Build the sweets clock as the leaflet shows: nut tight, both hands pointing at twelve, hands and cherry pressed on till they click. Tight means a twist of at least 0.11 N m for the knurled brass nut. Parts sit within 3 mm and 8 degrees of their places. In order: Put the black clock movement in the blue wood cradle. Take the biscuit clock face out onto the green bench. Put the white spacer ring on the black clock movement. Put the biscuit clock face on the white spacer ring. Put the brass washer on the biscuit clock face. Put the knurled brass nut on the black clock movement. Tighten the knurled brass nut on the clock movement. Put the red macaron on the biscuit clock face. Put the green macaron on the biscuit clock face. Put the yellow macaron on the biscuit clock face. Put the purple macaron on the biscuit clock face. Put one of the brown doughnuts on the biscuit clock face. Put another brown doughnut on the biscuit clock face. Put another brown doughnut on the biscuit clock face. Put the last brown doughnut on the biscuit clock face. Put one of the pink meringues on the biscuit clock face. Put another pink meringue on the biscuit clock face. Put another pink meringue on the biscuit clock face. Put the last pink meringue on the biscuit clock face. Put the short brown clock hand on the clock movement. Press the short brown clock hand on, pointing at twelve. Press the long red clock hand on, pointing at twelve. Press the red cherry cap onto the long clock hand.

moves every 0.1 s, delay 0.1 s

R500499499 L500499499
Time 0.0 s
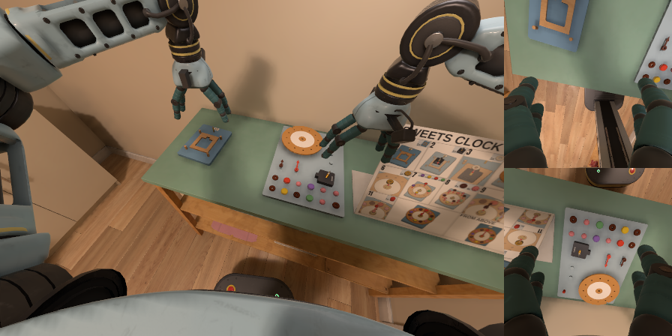C553 R557572319500600500401500511111t519434631i519566631m481566631r481434631e611531266 L463569351500600500599500490112t519566631i519434631m481434631r481566631e408526299

B501504502
B504513507
B509525514
B513538522
B516548527
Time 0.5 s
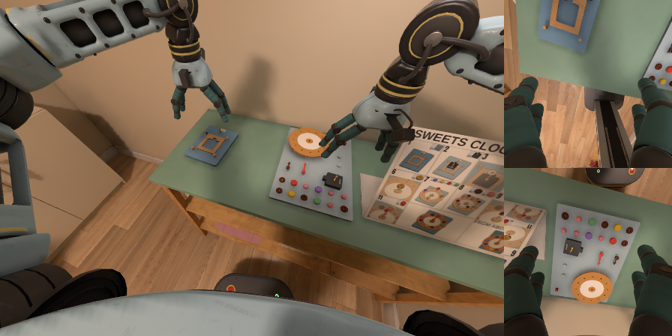C553 R556572319499600500401499510111t519434631i519566631m481566631r481434631e611530266 L462569352499600500599501490112t519566631i519434631m481434631r481566631e409526300

B517555531
B518558533
B519559533
L501499497 B518556532
R500500499 B516551529
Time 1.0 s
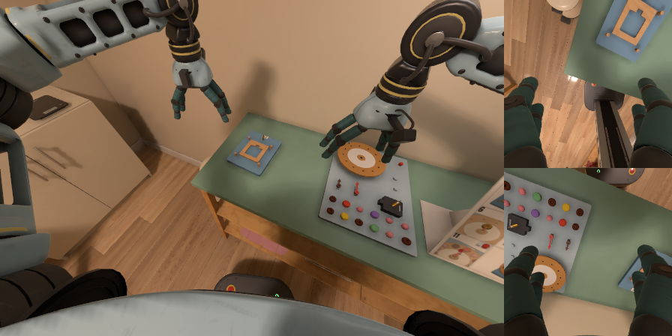C553 R557572318500600500401500510111t519434631i519566631m481566631r481434631e611530266 L463569351500600500599500490112t519566631i519434631m481434631r481566631e409525298

B513543524
B510532518
B506519511
hold
hold
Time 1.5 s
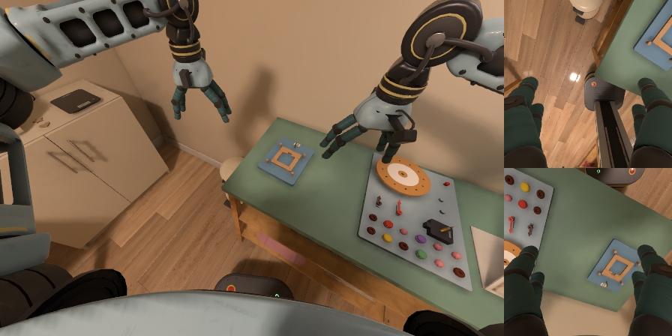C553 R558572318500600500401500511111t519434631i519566631m481566631r481434631e613531265 L464570351500600500599500490112t519566631i519434631m481434631r481566631e410525298

hold
hold
hold
hold
hold
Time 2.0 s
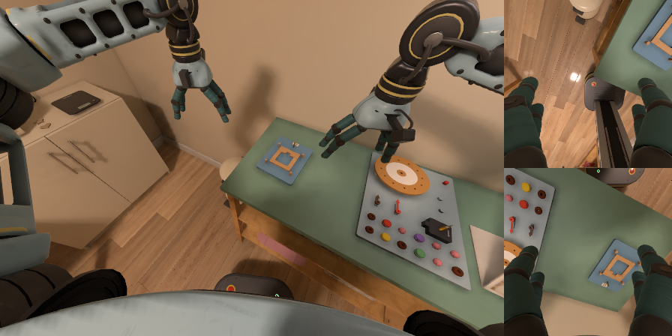C553 R557572319500600500401500510111t519434631i519566631m481566631r481434631e611530266 L463570351500600500599500490112t519566631i519434631m481434631r481566631e409526299

hold
hold
hold
hold
R499500499 L499501499
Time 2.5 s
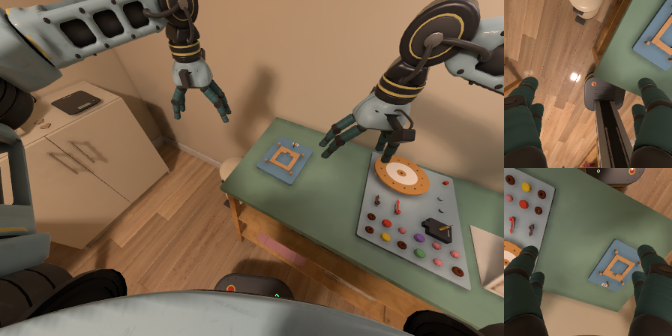C553 R557572319500600500401500511111t519434631i519566631m481566631r481434631e611530266 L463569351500600500599500490112t519566631i519434631m481434631r481566631e408526299

R500505499e499506501 L500505499e501506501
R500513499e499514501 L500513499e501514501
R500523499e500522501 L500522499e501522501
R500530499e500527501 L500530499e500527501
R500531499e500528501 L499531499e500529501
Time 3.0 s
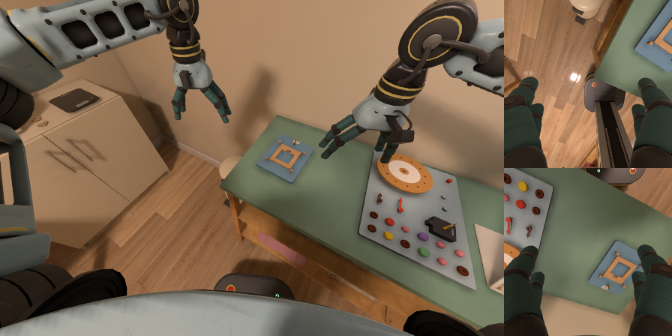C553 R557573319500600500401500510111t519434631i519566631m481566631r481434631e611531266 L463570351500600500599500490112t519566631i519434631m481434631r481566631e408526299

R499530499e500528501 L499530499e500529501
R499526499e499527501 L500526498e501527501
R499526498e499527501 L500525498e501527501
R500525499e499527501 L500525499e502527501
R500523499e499526501 L500523499e502527501
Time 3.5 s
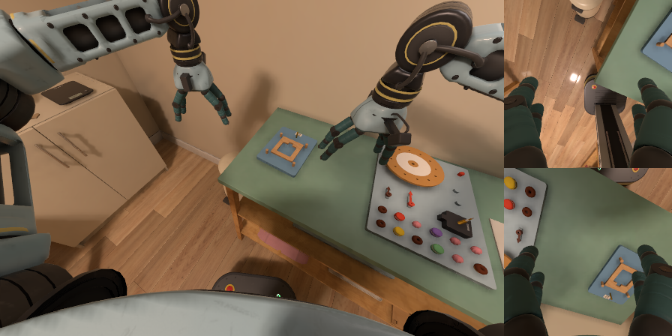C553 R557574319500600500401500510111t519434631i519566631m481566631r481434631e611531266 L463571351500600500599500490112t519566631i519434631m481434631r481566631e408526299

R500517499e498522501 L500518499e503522500
Le502514500
hold
hold
hold
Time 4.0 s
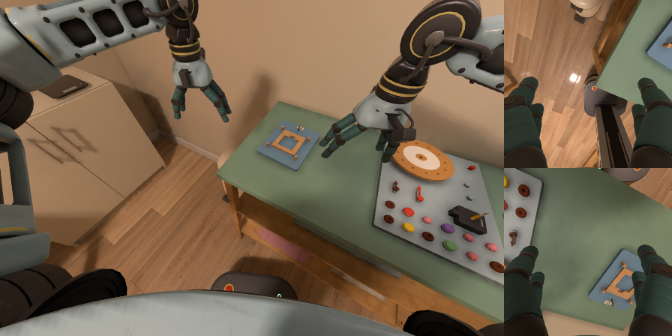C553 R557572319500600500401500510111t519434631i519566631m481566631r481434631e611530266 L463569351500600500599500490112t519566631i519434631m481434631r481566631e409526299

hold
R497502498499498502500
R490503495498495506500
R481505492496490512500e501503500
R471507488494485518500e502504500
R462507485493481526500e503506499
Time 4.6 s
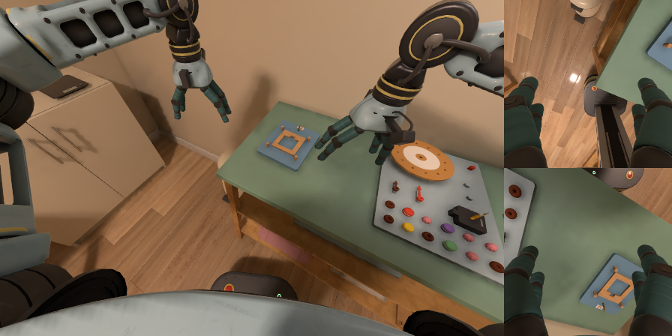C553 R551574317489599496401490501111t519434631i519566631m481566631r481434631e611531266 L463569351500600500599500490112t519566631i519434631m481434631r481566631e408526299

R452504482494479533500e503507499
R445497481495478541500e505509497
R439487483498479548500e505510497
R438476488501483554500e506511496
R440465498506491559500e507514495
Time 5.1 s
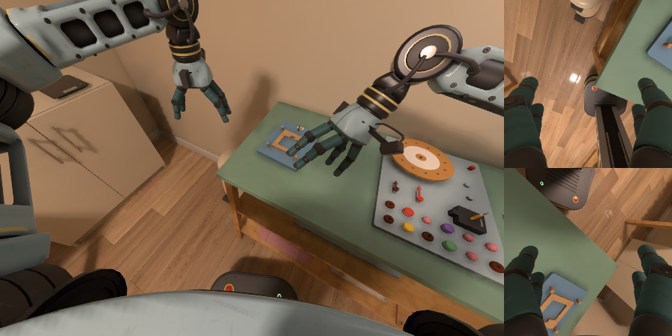C553 R528571310442579480425438475111t519434631i519566631m481566631r481434631e613534266 L463569351500600500599500490112t519566631i519434631m481434631r481566631e409526299

R447456512510501561500e508514493
R460452530513513559500e508516493
R478456551514527554500e508516492
R500469570513540544500e508519492
R522490584510551531500e509516489
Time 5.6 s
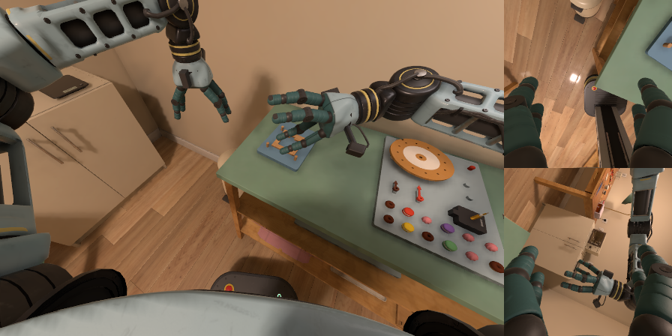C553 R511552323401515504484407467111t519434631i519566631m481566631r481434631e616540263 L463569351500600500599500490112t519566631i519434631m481434631r481566631e409526299

R539512589502558515500e507514491
R547526582491559501500e505508493
R544527565479554492500
R536519541470546488500e498491501
R529512517466539487500e495484503
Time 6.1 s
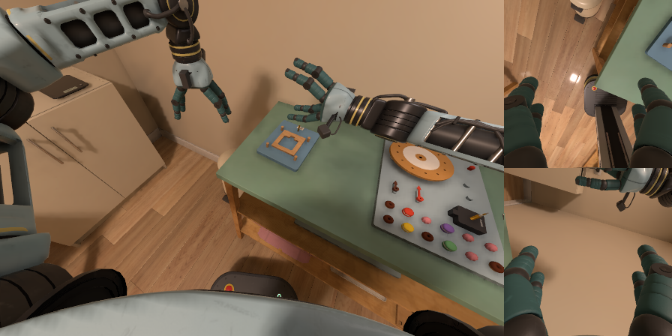C553 R526558354425511566475404488111t519434631i519566631m481566631r481434631e617542261 L463570351500600500599500490112t519566631i519434631m481434631r481566631e408526299

R524510495463534486500e494481504
R521512476462529484500e493478504
R522515460462525481500e492478504
R528516449463519477500e493481502
R539517444465512472500e497488499
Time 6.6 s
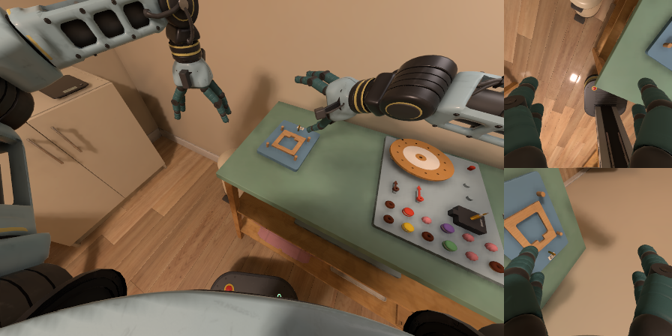C553 R537564350465560572464420548111t519434631i519566631m481566631r481434631e615535261 L463570351500600500599500490112t519566631i519434631m481434631r481566631e409526299

R551516444465503469500e502498496
R561515447465493470500e506508493
R563514451466486475500e508514491
R559511455468481481500e509517490
R551508458471480487500e508515490
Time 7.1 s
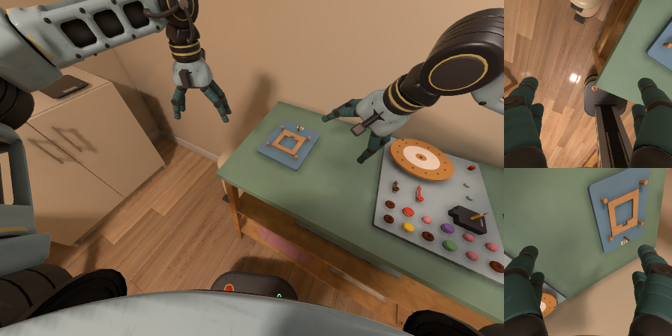C553 R562572327496595532436473572111t519434631i519566631m481566631r481434631e618536257 L463569351500600500599500490112t519566631i519434631m481434631r481566631e408526299

R543505462474480491500e507514491
R534503467479483494500
R526501474483486497500
R518500480487490498500
R511499487492493499500
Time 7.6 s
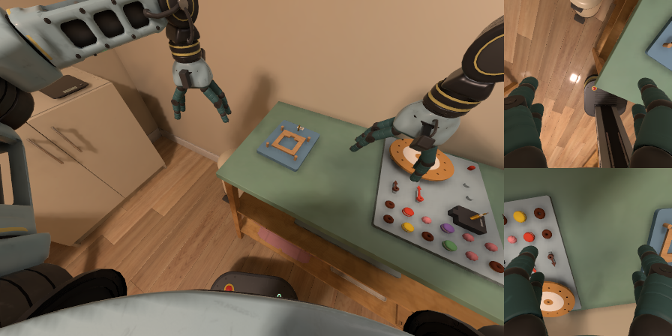C553 R576573314499600504419497559111t519434631i519566631m481566631r481434631e620541253 L463569351500600500599500490112t519566631i519434631m481434631r481566631e408526299

hold
R502499497
hold
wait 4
R499499498
hold
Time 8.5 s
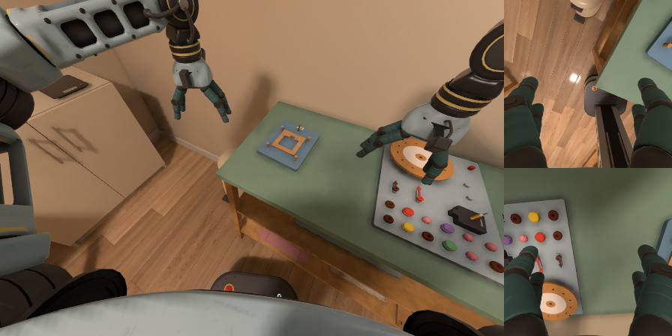C553 R578573312500600500417500556111t519434631i519566631m481566631r481434631e620541253 L463569351500600500599500490112t519566631i519434631m481434631r481566631e408526299

hold
hold
R509499496t500502500i500498500m500498500r500502500 L494500493
R521499491t500512500i500488500m500488500r500512500 L487500485500498500500
R542499484t500512500i500488500m500488500 L476500471500492500500
R560499478t500511500i500489500m500489500r500511500 L465499458500485500500
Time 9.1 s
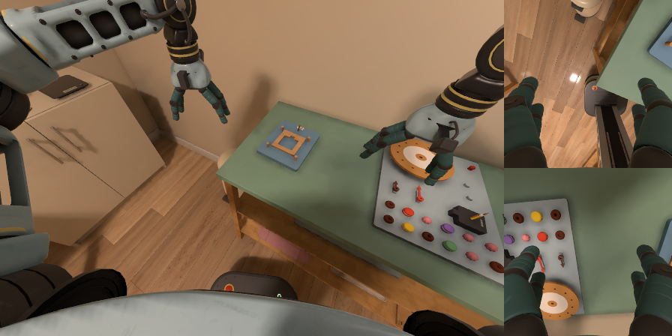C553 R580573311500600500417500556108t519438631i519563631m481563631r481437631e621542250 L462570349500600500600500490112t519566631i519434631m481434631r481566631e406526298

R574499473t500511500i500489500m500489500r500511500 L456499449500479500500
R582500470t500507500i500493500m500493500r500507500 L451499443500475500500
R586504469499501499500t500506500i500490501m500490501r500510501 L450500442499473500500
R586509469i500497500m500497500r500503500 L450503441499472500500
R583520470t500500499i500500499m500500499r500500499 L451510442498472500500
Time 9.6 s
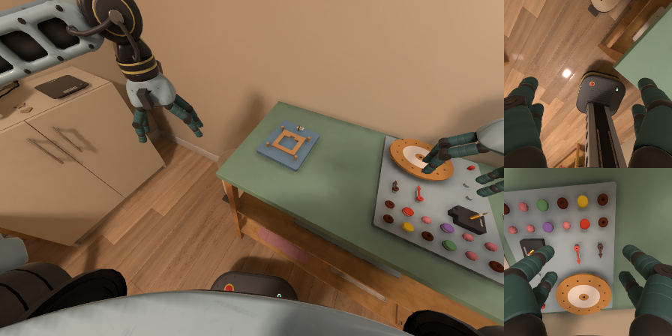C553 R609573301499600501417499556077t519454631i519547632m481547632r481453632e625548232 L445570331500600501598500518112t519566631i519434631m481434631r481566631e387531283

R576532473t500510499i500486499m500486499r500514499 L453518445498472500500
R559544478t500501500i500499500m500499500r500501500 L462527455498476500500
R541549484 L472534468498481501500
R523543491i500505500m500505500r500495500e498508487 L484532481e492519479
R511532496 L492525490499494501500e495513485
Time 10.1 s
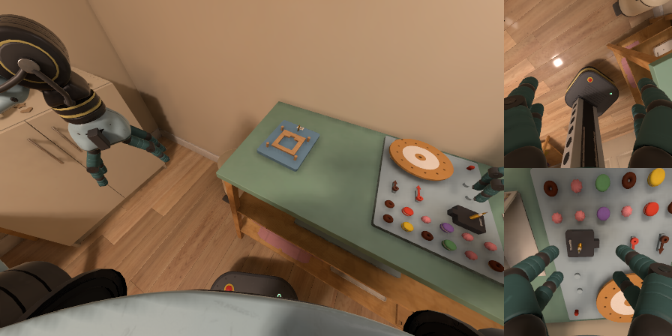C553 R639589292499600500418499557069t519457631i519542632m481543632r481457632e624552219 L427579310500600501585499553112t519566631i519434631m481434631r481566631e372547260

R504518498 L497515495
R500509499 L498507497
hold
hold
hold
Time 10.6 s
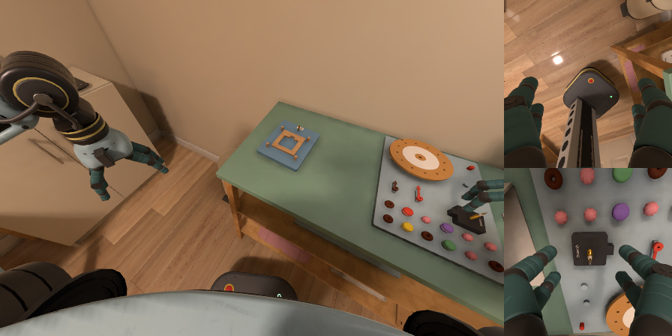C553 R640595291500600500418500557071t519456631i519544631m481544631r481456632e624554218 L426584308500600500583500556112t519566631i519434631m481434631r481566631e372549258

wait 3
L499499499
hold
hold
R499504500500499500500 L499500499
R498510500
R498516500
R498519500
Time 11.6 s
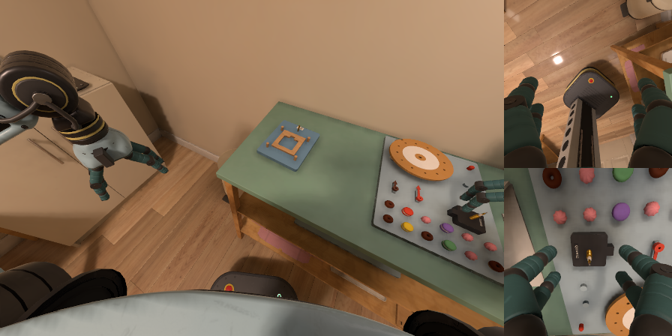C553 R640597291500600500417500556071t519456631i519544631m481544631r481456631e624554217 L426584308500600500583500556112t519566631i519434631m481434631r481566631e372549258

R499520499
R499518499
R499515499
R499510499
R500506499
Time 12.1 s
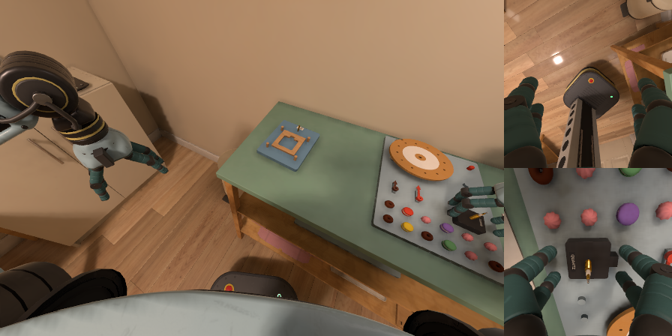C553 R640605291500600499417500556071t519456631i519544631m481544631r481456631e623554217 L426584308500600500583500556112t519566631i519434631m481434631r481566631e372549258

hold
hold
hold
hold
Rt500505500i500496500m500496500r500504500
hold
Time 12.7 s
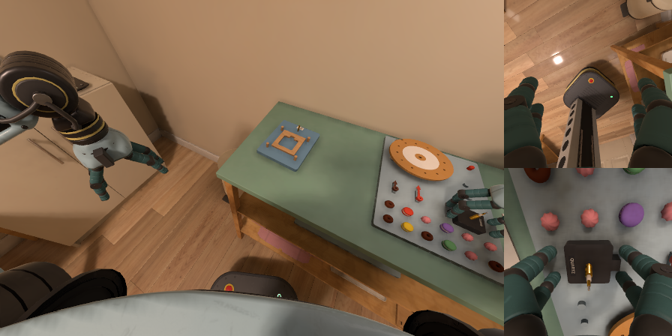C553 R640606291500600500417500556070t519457631i519543631m481543631r481457631e623554217 L426584308500600500583500556112t519566631i519434631m481434631r481566631e372549258

hold
Rt500505500i500496500m500496500r500504500
Rt500505500i500496500m500496500r500504500
Rt500505500i500496500m500496500r500504500
Rt500505500i500495500m500495500r500505500
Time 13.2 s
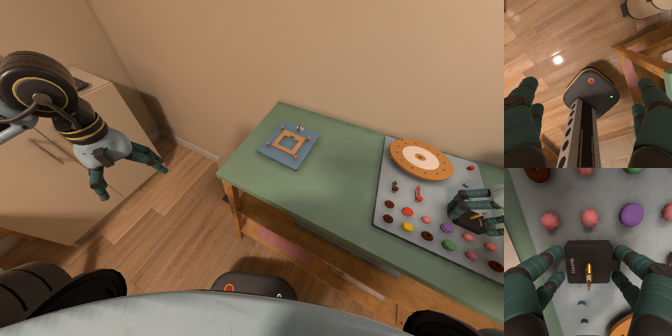C553 R640606291500600500417500556057t519464631i519538632m481538631r481462632e623554217 L426584308500600500583500556112t519566631i519434631m481434631r481566631e372549258

Rt500505500i500495500m500495500r500505500
Rt500500499i500500499m500495500r500505500
Rm500500499r500505500
Rt500505499i500493499m500494499r500506499
Rt500514498i500479497m500480496r500518496
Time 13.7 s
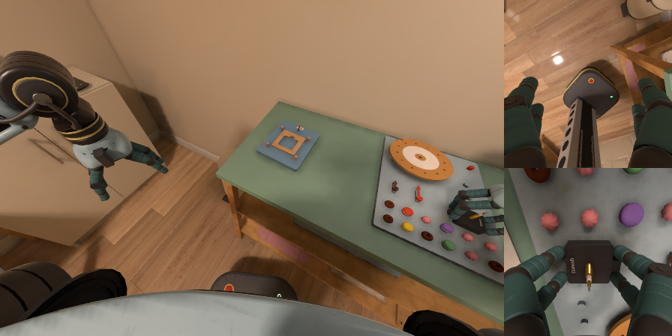C553 R640606291500600500417500556053t519467631i519536631m481536631r481467632e623554217 L426584308500600500583500556112t519566631i519434631m481434631r481566631e372549258

Rt500521495i500468492m500467491r500531490
Rt500523494i500466489m500465489r500534488
hold
R499498500t500522494
R499497500
R499495500
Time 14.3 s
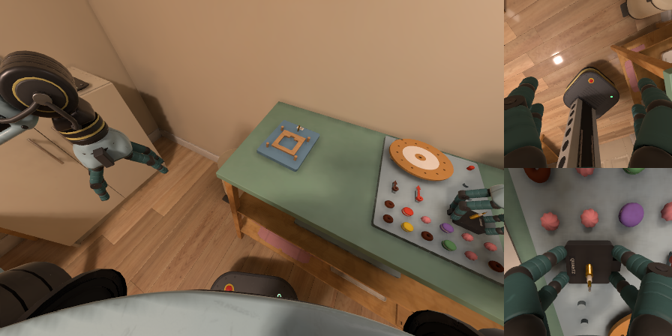C553 R640606291500600500417500556049t519469630i519534631m481534631r481468631e623554217 L426584308500600500583500556112t519566631i519434631m481434631r481566631e372549258

R499491499
R499484499
R492475504500501500500
R481467512500503500500
R469468520500507500500
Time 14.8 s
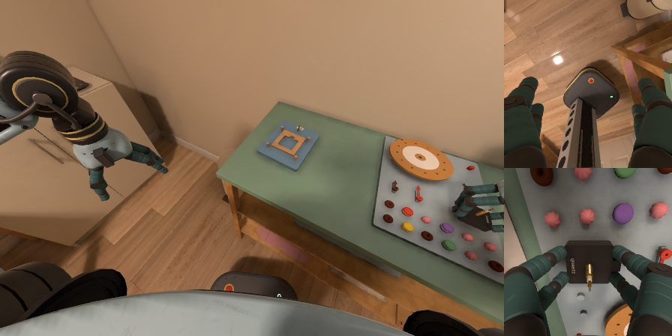C553 R638599293500600500418500557049t519469630i519534631m481534631r481468631e624553218 L426584308500600500583500556112t519566631i519434631m481434631r481566631e372549258

R461475525500511500500
R458485526500514500500
R458492526500517500500
R458496526500518500500
R458498526500519501500
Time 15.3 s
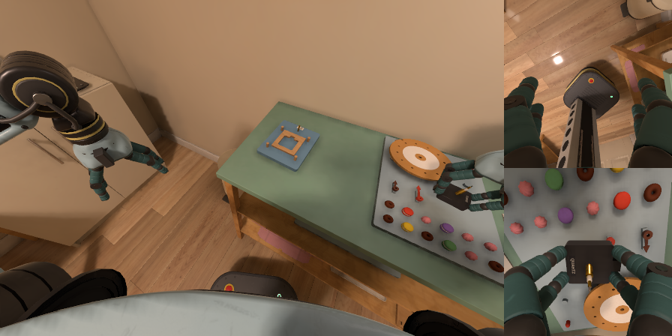C553 R621592304501600499431501572049t519469630i519534631m481534631r481468631e625551229 L426584308500600500583500556112t519566631i519434631m481434631r481566631e372549258

R458499526501519501500
R457500526501519501500
R457500527501520500500
R456499528500520500500
R456499528500521500500
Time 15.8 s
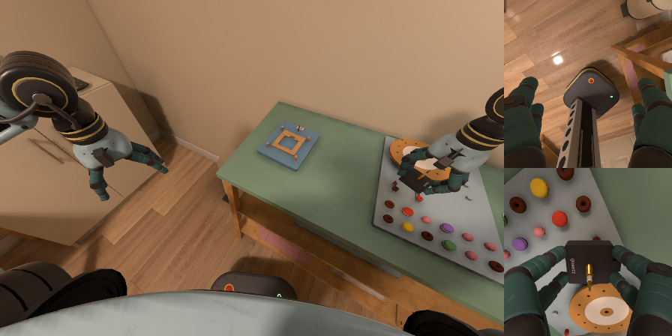C553 R604592315501600499454501589049t519469630i519534631m481534631r481468631e624548242 L426584308500600500583500556112t519566631i519434631m481434631r481566631e372549258

R455499528501521501500e490492538
R454499529501522501500e487490540
R453499530501522501500
R451499531501523500500
R450499532501523500500
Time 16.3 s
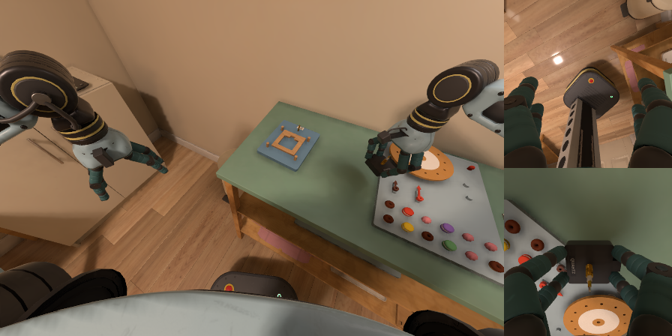C553 R585592327500600499483501599049t519469630i519534631m481534631r481468631e618545259 L426584308500600500583500556112t519566631i519434631m481434631r481566631e372549257

R448499533501524500500
R446499535501525500500
R443500536501527500500e462493546
R440499538501528500500e455491546
R438499539501529500500
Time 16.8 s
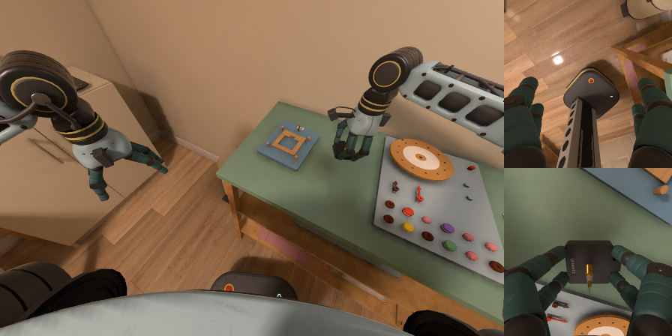C553 R565592340500600499516501599049t519469630i519534631m481534631r481468631e608543275 L426584308500600500583500556112t519566631i519434631m481434631r481566631e372549257

R437499540502529500500
R439500539502527501500
R443501537502522501500
R451504532502516500500
R461511525502510500500
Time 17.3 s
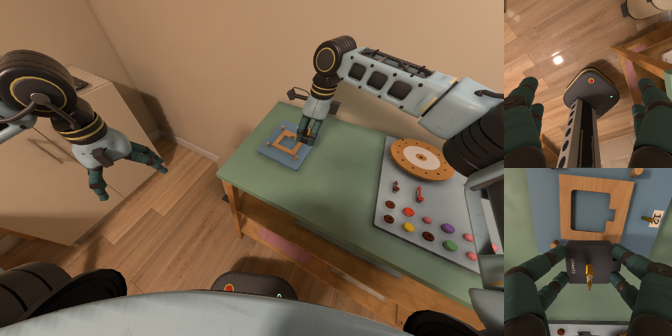C553 R540592357500600499551501586049t519469630i519534631m481534631r481468631e585541292 L426584308500600500583500556112t519566631i519434631m481434631r481566631e372549257

R473515517502506500500
R485516510
R494513504
R499508501
hold
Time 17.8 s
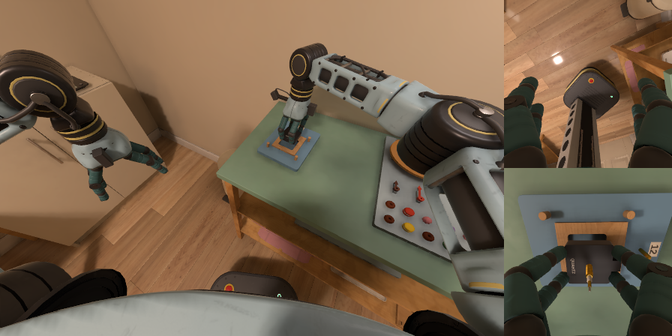C553 R531598363500600500557500582049t519469630i519534631m481534631r481468631e571545297 L426584308500600500583500556112t519566631i519434631m481434631r481566631e372549257

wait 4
R502499499
hold
R502499499i500466489r500532489
hold
hold
R500501497
R499503496500499500500
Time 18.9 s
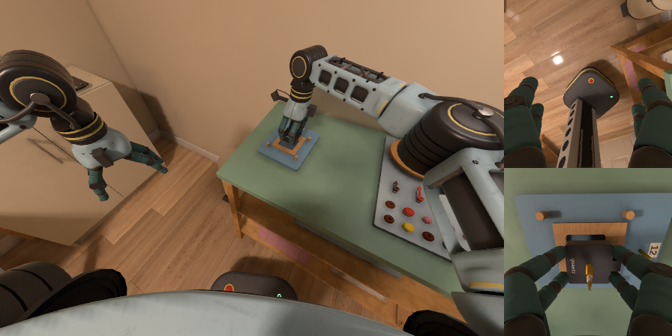C553 R531598363500600500557500582049t519469630i519534631m481534631r481468631e572545297 L426584308500600500583500556112t519566631i519434631m481434631r481566631e372549257

R499506496
R500509497
R500510498e499501500
R500509498
R501507499
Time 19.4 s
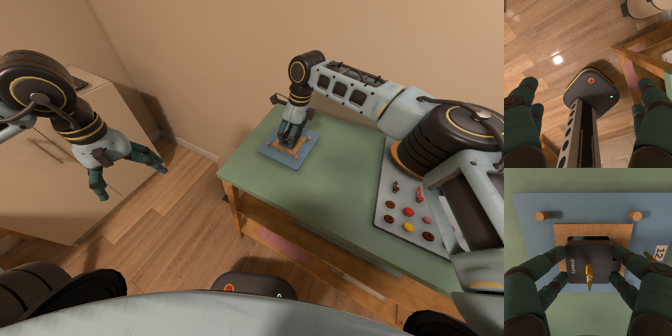C553 R531602362500600500556500583049t519469630i519534631m481534631r481468631e572546297 L426584308500600500583500556112t519566631i519434631m481434631r481566631e372549257

R501506499
R501505499
R501505498
R501504498
R501504499
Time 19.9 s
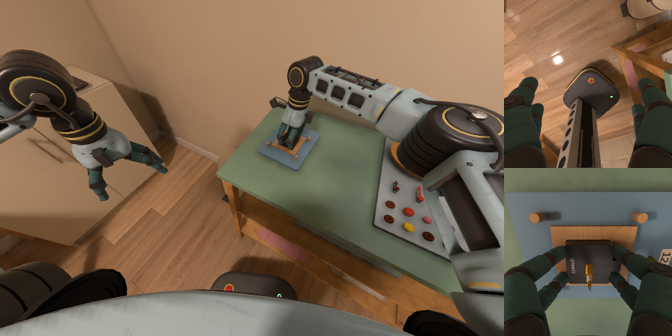C553 R531604362500600500556500583049t519469630i519534631m481534631r481468631e572547297 L426584308500600500583500556112t519566631i519434631m481434631r481566631e372549257

R501502499
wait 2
Rt500517496i500474493m500473493r500525493
Rt500506499i500491499m500491499r500509499
Rt500499500i500501500m500501500r500499500
Rt500497500i500503500m500503500r500497500
Rt500495500i500504500m500504500r500495500
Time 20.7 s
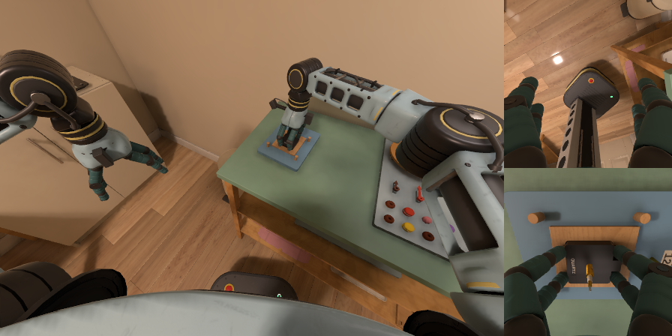C553 R531605362500600500556500583054t519467630i519537631m481536631r481467631e572547297 L426584308500600500583500556112t519566631i519434631m481434631r481566631e372549257

Rt500482500i500516500m500517500r500482500
Rt500472500i500532498m500532498r500466498
Rt500474500i500532497m500534497r500460495
Ri500517499m500530493r500478498
Rt500494500m500513497r500495500
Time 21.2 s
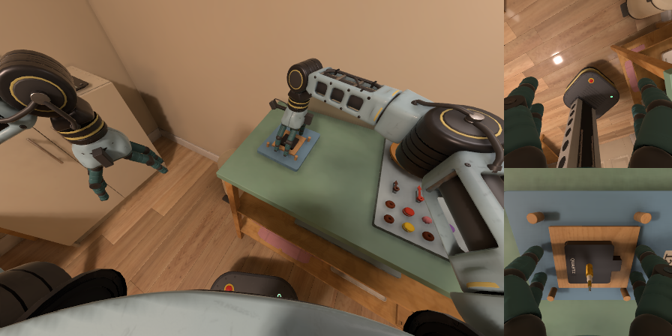C553 R531605362500600500556500583111t519437631i519567630m481567630r481432630e572547297 L426584308500600500583500556112t519566631i519434631m481434631r481566631e372549257

Ri500498501m500497501r500504502
Rm500491504
Rm500491503
hold
hold
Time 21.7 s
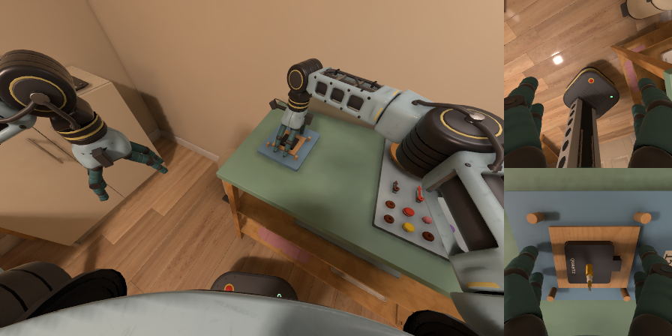C553 R531605362500600500556500583111t519434631i519566631m481567631r481433631e572547297 L426584308500600500583500556112t519566631i519434631m481434631r481566631e372549257

hold
R501497499
R502489498
R506479498500499500500
R522468495500497500500
R541463491500495500500
R563469487500491500500
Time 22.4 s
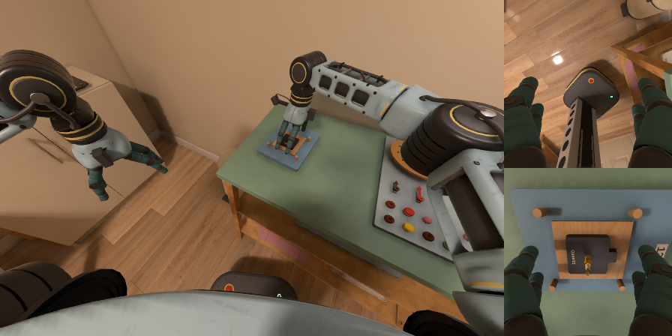C553 R534598361500600500555500584111t519434631i519566631m481566631r481433631e577543295 L426584308500600500583500556112t519566631i519434631m481434631r481566631e372549257

R577480484499487500500e553492475
R585490483499484500500e553496472
R588496483499483500500e550499468
R589499482499482500500e545503468
R590500482499482500500e539504469
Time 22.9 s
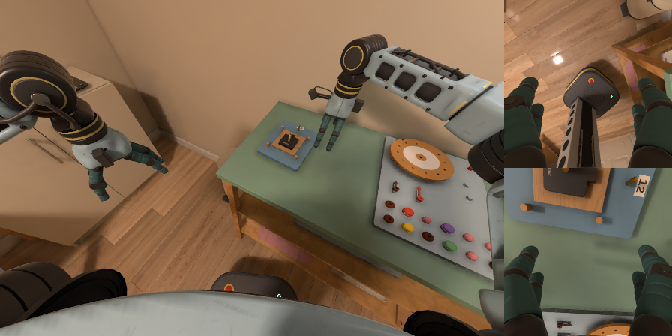C553 R562592356500600501540500592111t519434631i519566631m481566631r481433631e595542287 L426584308500600500583500556112t519566631i519434631m481434631r481566631e372549257

R590500482499482500500e534505468
R590500482499482499500e528505471
R589500482500482499500e523504475
R589500482500483499500e518503478
R587500482500483499500e513503484
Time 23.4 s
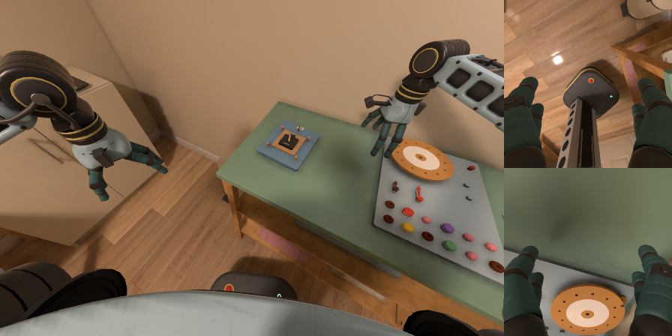C553 R602592349499600500512500599111t519434631i519566631m481566631r481433631e611543272 L426584308500600500583500556112t519566631i519434631m481434631r481566631e372549257

R585500483499484499500e506503491
R577502484499488499500e501501498
R566503486500492499500
R546507490
R527511494500498498500
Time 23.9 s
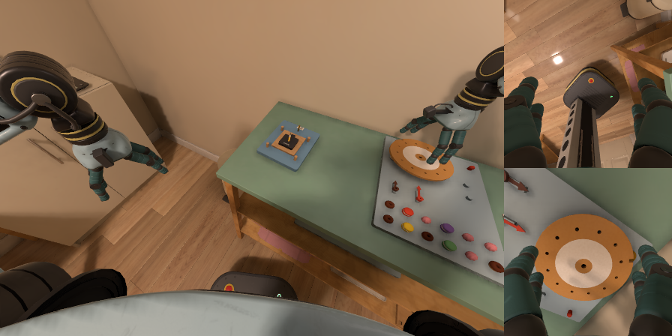C553 R631592344498600499495500600111t519434631i519566631m481566631r481433631e612544270 L426584308500600500583500556112t519566631i519434631m481434631r481566631e372549257

R512510497
hold
hold
hold
hold
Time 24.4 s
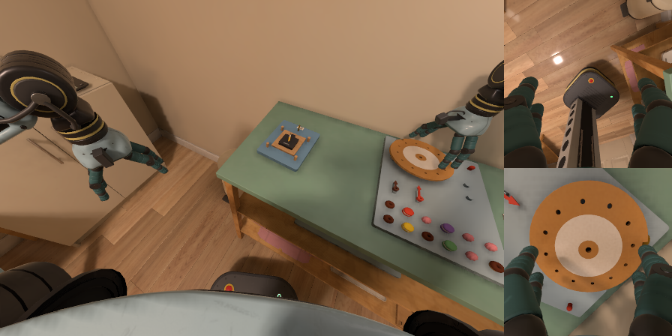C553 R638595342500600499493501600111t519434631i519566631m481566631r481433631e612545271 L426584308500600500583500556112t519566631i519434631m481434631r481566631e372549257

hold
hold
R498499499
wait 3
R499505499
R498511499501500501500
